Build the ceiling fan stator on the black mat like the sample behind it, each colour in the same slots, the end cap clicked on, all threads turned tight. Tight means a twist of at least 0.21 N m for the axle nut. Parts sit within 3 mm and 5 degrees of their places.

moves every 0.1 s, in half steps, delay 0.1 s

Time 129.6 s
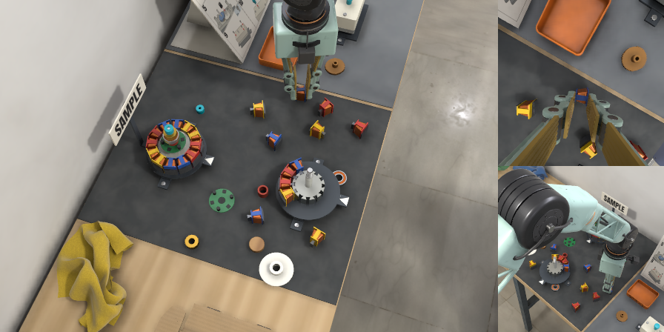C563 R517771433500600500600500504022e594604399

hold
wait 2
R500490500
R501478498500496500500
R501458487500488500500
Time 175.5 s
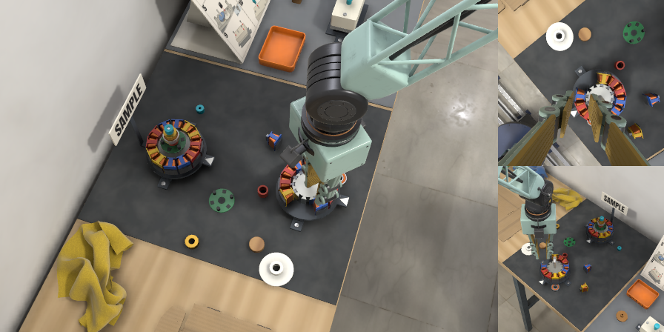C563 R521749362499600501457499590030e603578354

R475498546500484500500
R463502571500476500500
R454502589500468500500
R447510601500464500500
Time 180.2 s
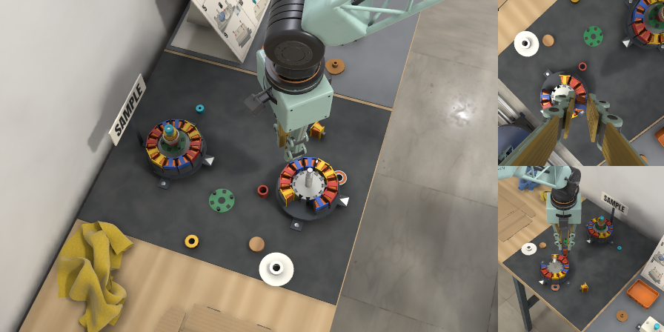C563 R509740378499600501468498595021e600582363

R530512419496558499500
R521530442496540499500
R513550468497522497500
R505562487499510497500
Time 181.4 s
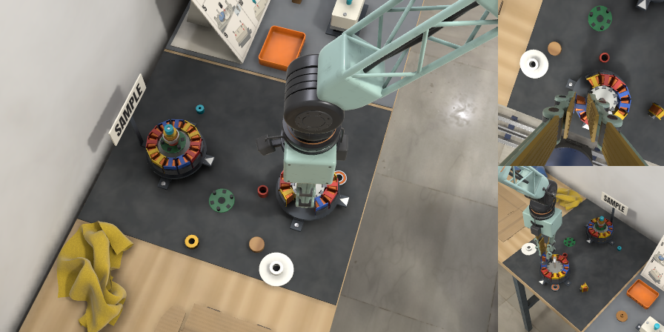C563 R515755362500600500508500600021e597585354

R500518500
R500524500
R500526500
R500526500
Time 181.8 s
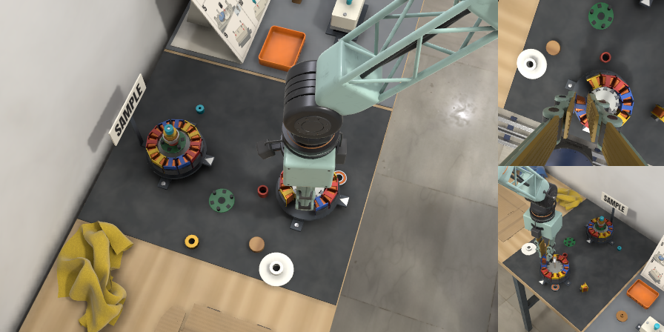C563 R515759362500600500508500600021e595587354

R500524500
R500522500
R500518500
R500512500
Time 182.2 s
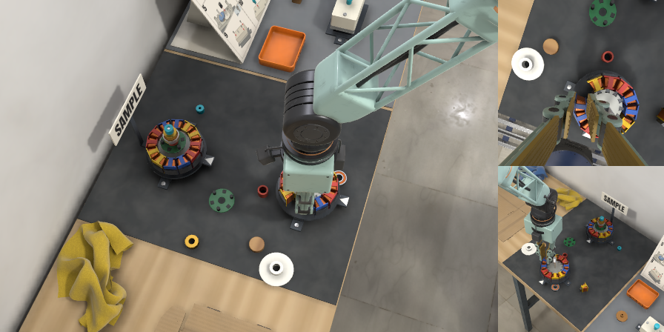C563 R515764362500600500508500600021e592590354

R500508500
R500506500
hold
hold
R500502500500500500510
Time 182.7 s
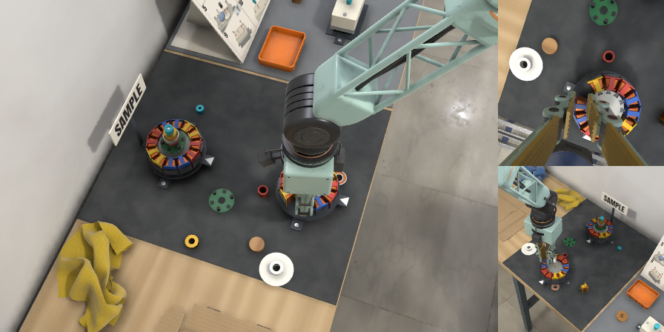C563 R515766362500600501508499600021e591591354

R500502500500500500508
hold
hold
hold
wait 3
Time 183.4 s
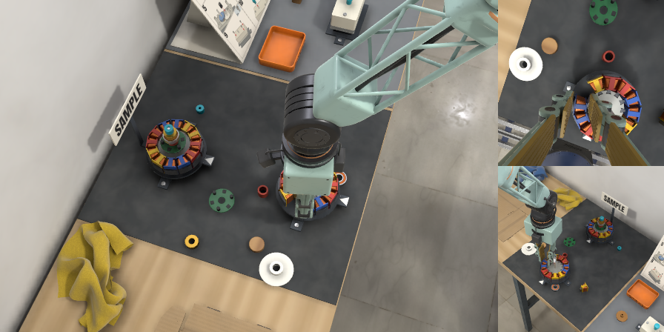C563 R515766362500600501508499600030e591592354

R500488500
R500474500
R500452500
R500436500
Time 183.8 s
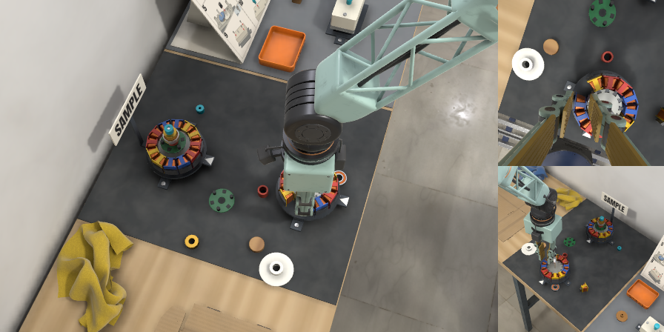C563 R515763362500600501508499600029e593590354

R500426500
R501432503501496498500
R503454520502488494500
R509474542506476491500
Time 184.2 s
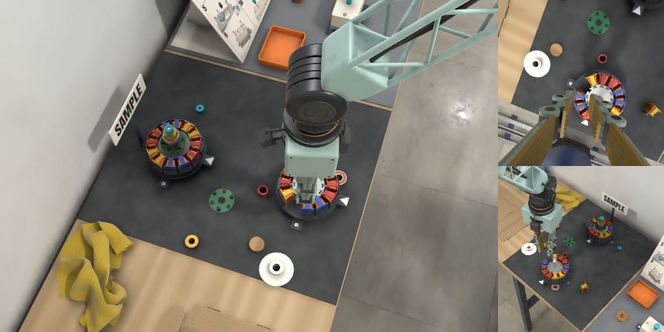C563 R515747362500600501506499600030e600582354

R514490572510458485500
R520498596514444480500
R521508614516434476500
R525516620516430472500
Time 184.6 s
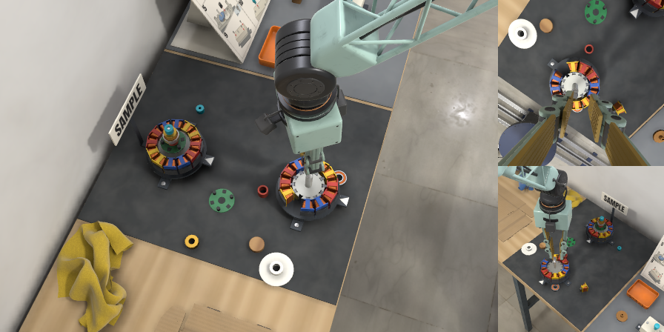C563 R518745379509599510472493596030e599582358

R524536617514434469500
R522556608514440469500
R517570582512452475500
R512570556509468482500
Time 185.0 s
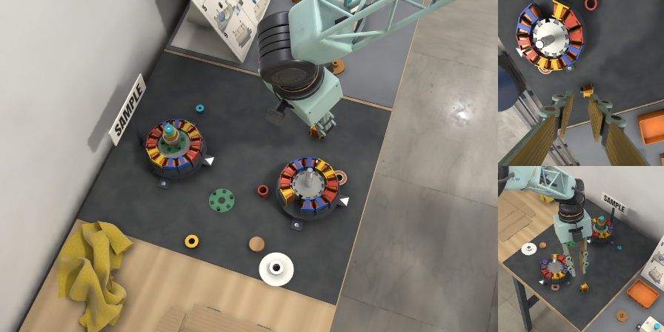C563 R523754403521595523430498572030e592592366

R508556529507482492500
R502538512
R502514501
hold
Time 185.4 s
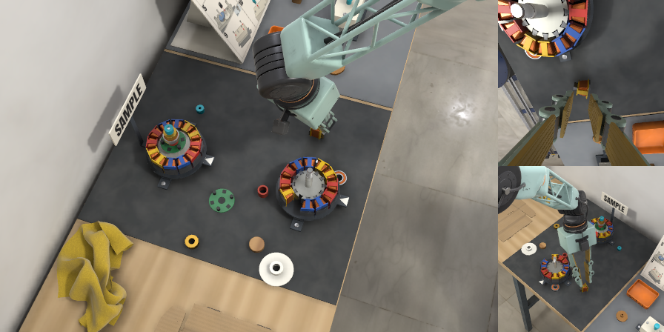C563 R524763408524593528423501563030e586601369

hold
hold
R501510503500500500507
R502518505
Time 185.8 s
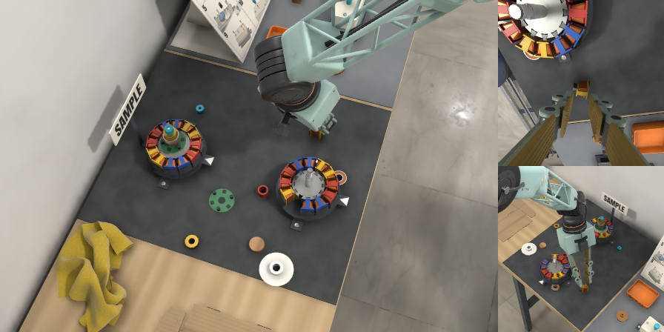C563 R524764408523593529422500563030e586601368

R503524508
R506524507
R505516504
R503510503
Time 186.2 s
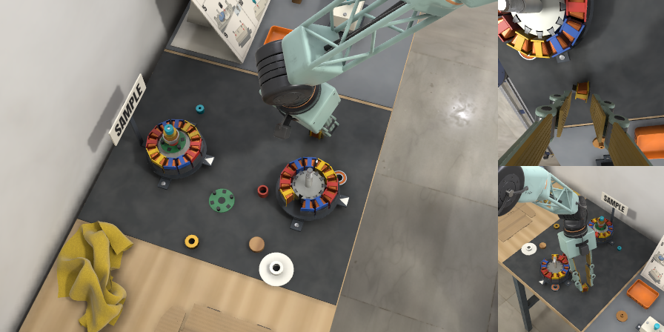C563 R525769410524593529423500563037e585604369

hold
hold
hold
R500500500500500500476
hold
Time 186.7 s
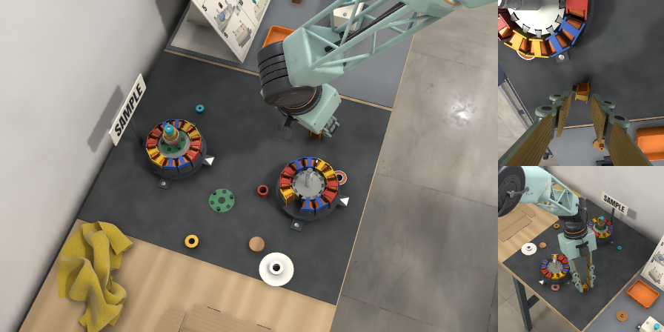C563 R525769410523593529422500563037e584604370

hold
hold
hold
hold
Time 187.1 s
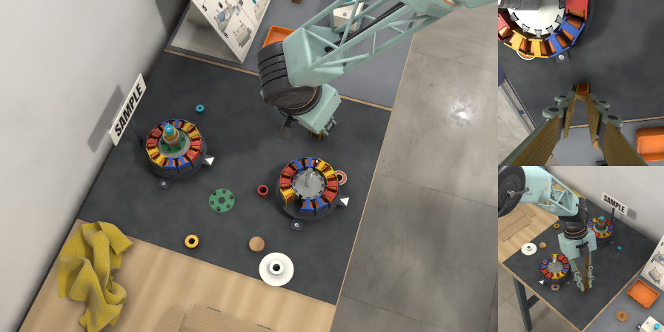C563 R525770410523593529422500563021e584605370

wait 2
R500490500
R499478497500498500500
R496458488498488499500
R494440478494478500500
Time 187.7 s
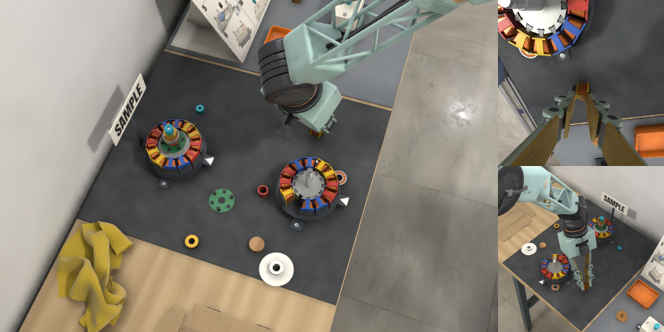C563 R525766410523593529421500562021e585603370

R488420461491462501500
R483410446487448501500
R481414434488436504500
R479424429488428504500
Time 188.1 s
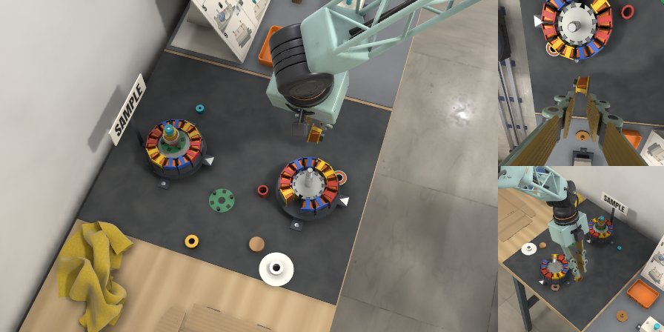C563 R522749400512595529406502533021e594589364

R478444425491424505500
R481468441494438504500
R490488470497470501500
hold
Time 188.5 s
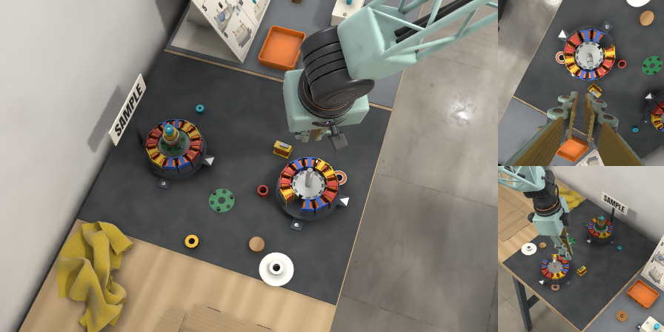C563 R518739386495596527401500484013e606575355

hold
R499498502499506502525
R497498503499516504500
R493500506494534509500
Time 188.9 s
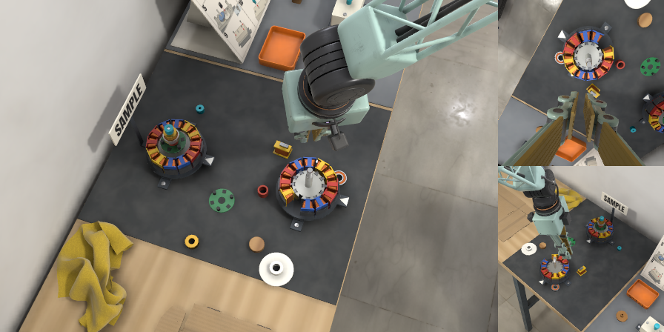C563 R518738386495596527401499487014e606575355

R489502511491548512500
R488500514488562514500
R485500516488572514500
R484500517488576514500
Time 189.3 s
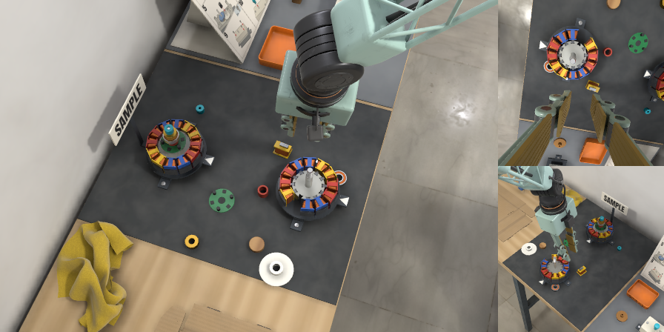C563 R516738389496598522404490527038e605576358

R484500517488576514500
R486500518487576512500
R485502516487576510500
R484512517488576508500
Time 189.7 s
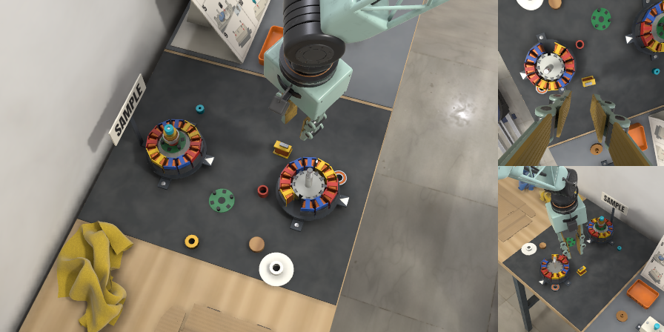C563 R512738392498599514436488576038e604579363

R485522516488576508500
R483542517489576506500
R484562517490576504500
R485580516490574504500
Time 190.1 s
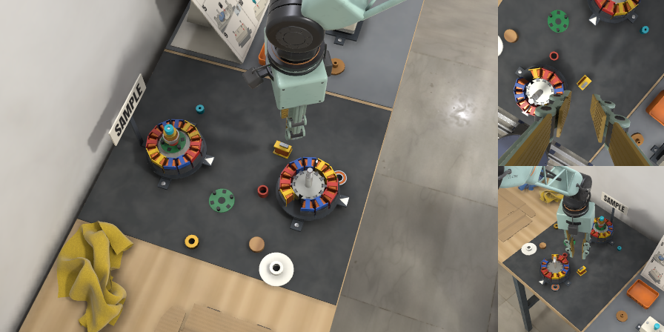C563 R509745396500600507490493599038e599585369

R488588514491568505500
R490584513494556504500
R492572510495540502500
R497548503497522503500
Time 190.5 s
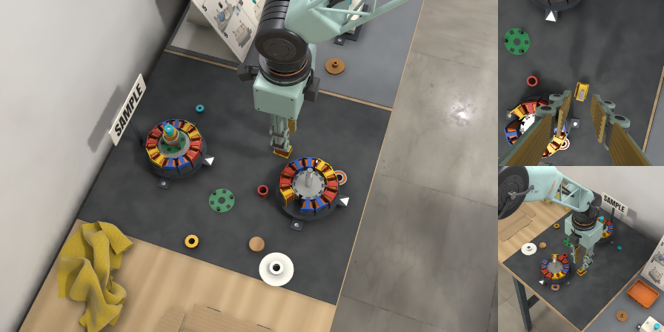C563 R506763399501600501537499593038e591597376

R499530502499508502500
R500510500
R500504500
hold
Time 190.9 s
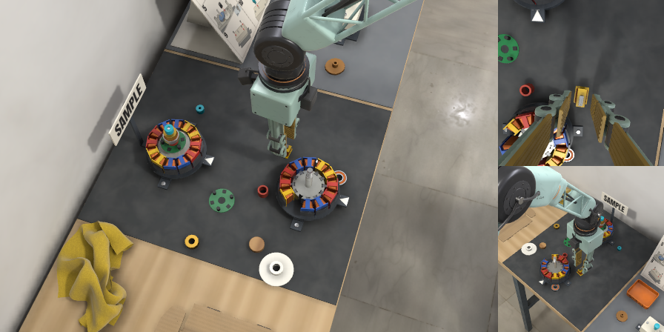C563 R506769399501600500543500590038e588602378

hold
R500504500
R500510500
R500520500
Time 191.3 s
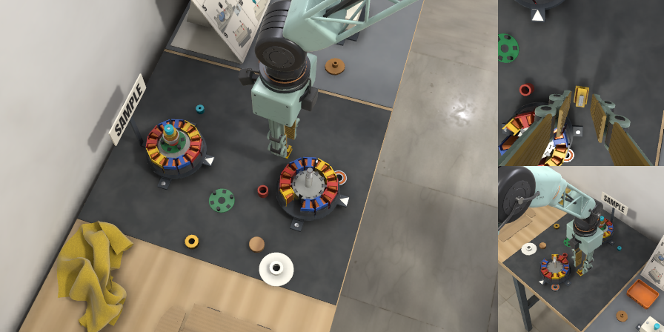C563 R506769399500600500543500590038e588602378

R500528500500502500500
R502530501
R502528501
R503520499
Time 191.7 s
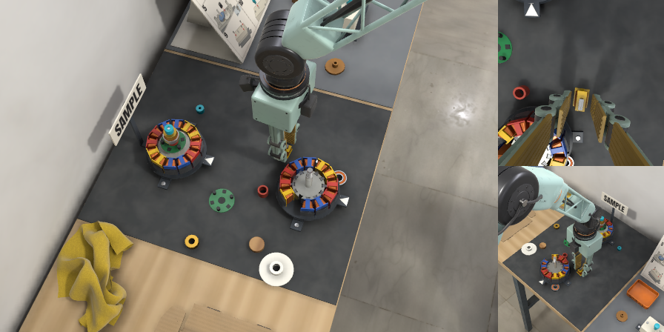C563 R506775399501600500543500590038e586605378

R501514498
hold
hold
hold
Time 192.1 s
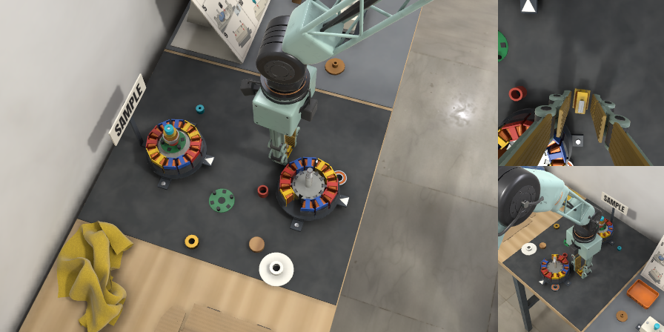C563 R506777399500600500543500590037e585607378

R500500500499500502478
hold
R500500500500500500500
hold
hold
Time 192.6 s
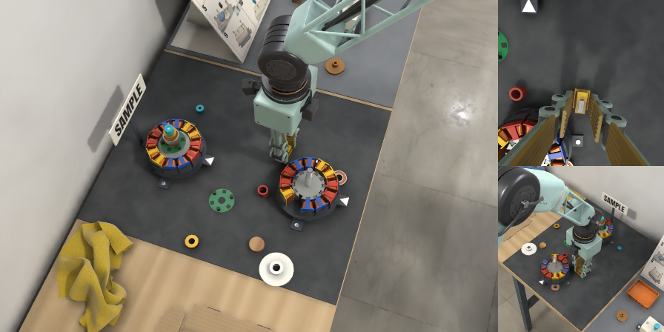C563 R506777399500600500543500590028e585607379

hold
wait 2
R499490502
R501482503500496500500
R503482508500486500500
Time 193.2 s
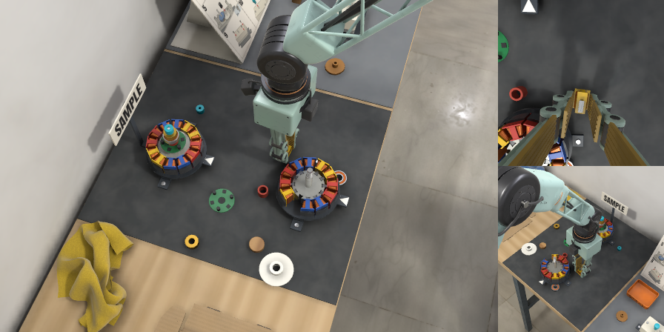C563 R506777399500600500543500590027e585607379

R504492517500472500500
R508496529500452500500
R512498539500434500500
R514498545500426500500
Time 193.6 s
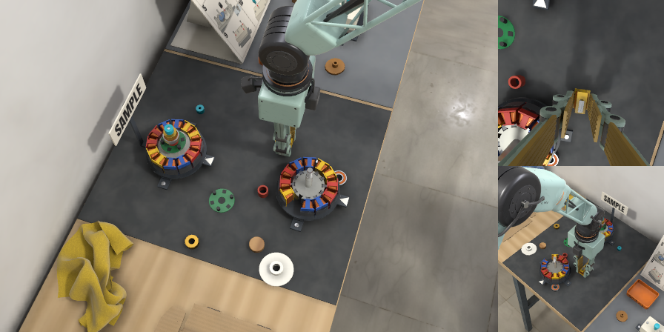C563 R507775403500600500522500597027e587605380

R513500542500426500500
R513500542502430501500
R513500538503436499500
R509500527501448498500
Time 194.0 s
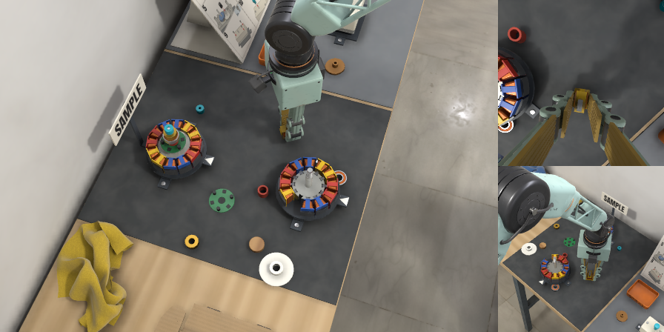C563 R510774412500600499468500595028e588605387

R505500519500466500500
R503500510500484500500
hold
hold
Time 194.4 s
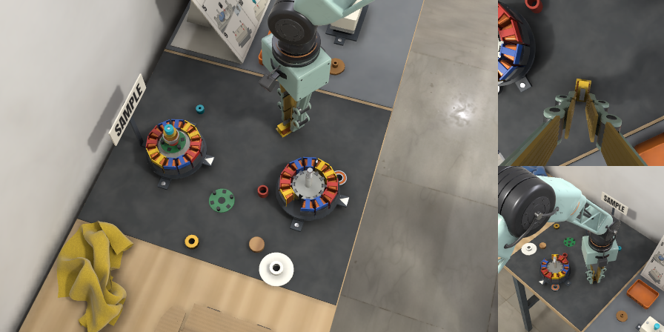C563 R512774416500600499443501582019e589605389

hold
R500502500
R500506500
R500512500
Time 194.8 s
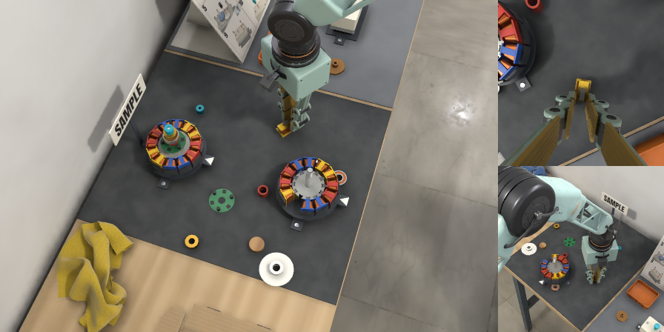C563 R512774416500600499443501582019e589605389

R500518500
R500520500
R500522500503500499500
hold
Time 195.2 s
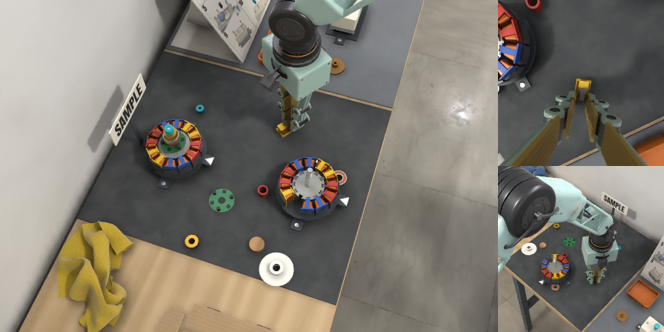C563 R512775416500600499443501582019e589606390

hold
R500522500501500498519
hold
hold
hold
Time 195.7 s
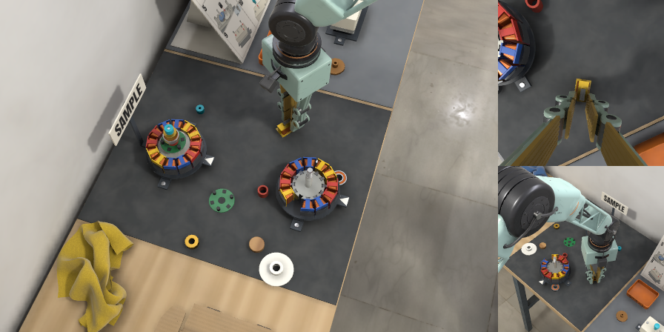C563 R512775416500600500443500582020e589605389

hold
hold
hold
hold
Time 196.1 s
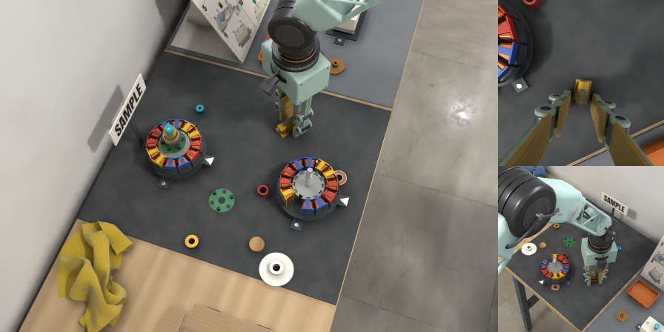C563 R512777416500600500443500582038e588607389

hold
hold
R500496500
R500490500
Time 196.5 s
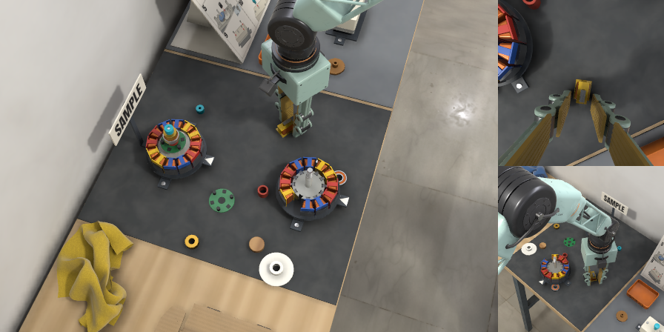C563 R512777416500600500443500582038e588607389

R500480500
R500472500
R500466500
R500466500
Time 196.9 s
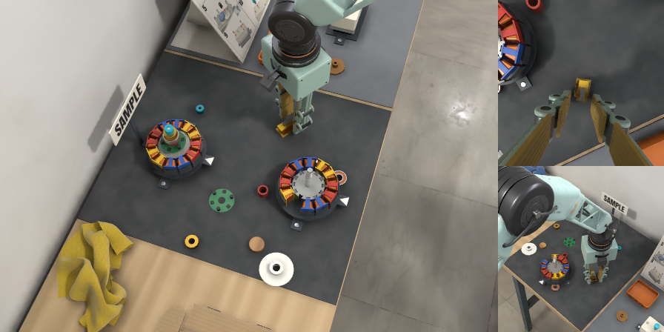C563 R512773416500600500443500582038e590605389

R500476500
R500488500
R500496500
hold
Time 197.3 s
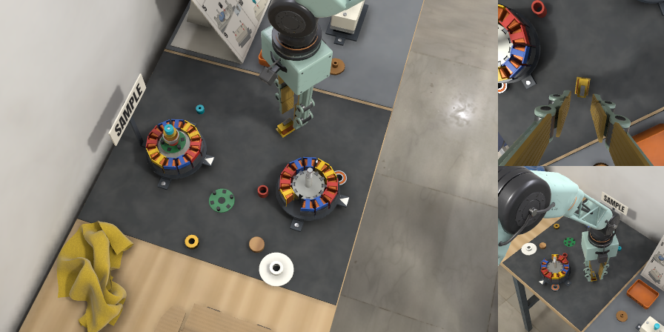C563 R512768416500600500443500582038e591601388

hold
hold
R498492499501500496500
R495486496506500491500
R490488492515500478500
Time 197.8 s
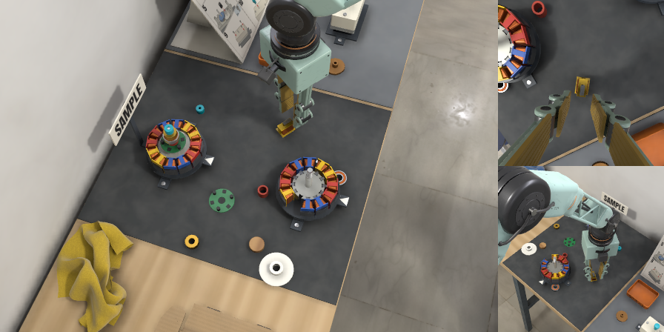C563 R511767416501600501443500582038e591601388

R487496490522500466500
R481504488527500459500
R483502489530500456500
R481502488532500457500
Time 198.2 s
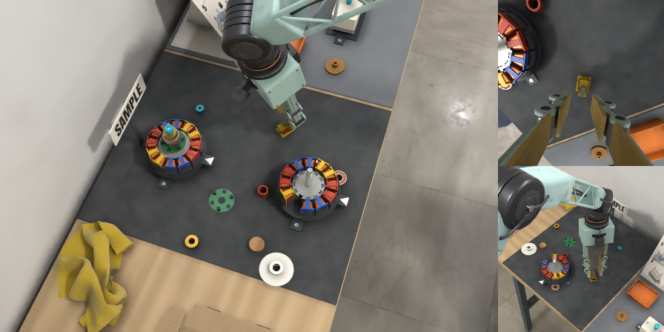C563 R508765414525596515443502582038e582612379

R483504489531498461500
R487502490530498462500
R488504491527500465500
R488514491523500470500
